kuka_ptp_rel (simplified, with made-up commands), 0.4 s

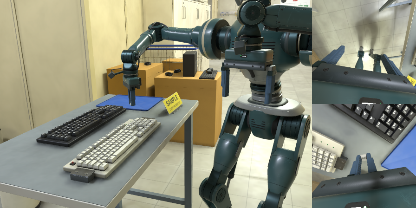R joints -32 99 15 109 -89 72 47, 362 -446 73, -1 0 -100, -41 -91 1, 17. L joints 101 38 -88 92 -81 98 -125, 489 170 228, 0 0 -100, 0 -100 0, 110. Torso joints 387. Base. Camera 1171 509 419, -68 -68 -28, -70 72 -3

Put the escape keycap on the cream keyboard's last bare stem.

R: PTP_REL {A1 -16.57, A2 18.99, A3 7.71, A4 -10.13, A5 13.82, A6 -11.48, A7 29.80}
R: GRIP(14.0)
L: PTP_REL {A1 0.02, A2 0.00, A3 0.00, A4 0.09, A5 0.00, A6 0.00, A7 0.09}
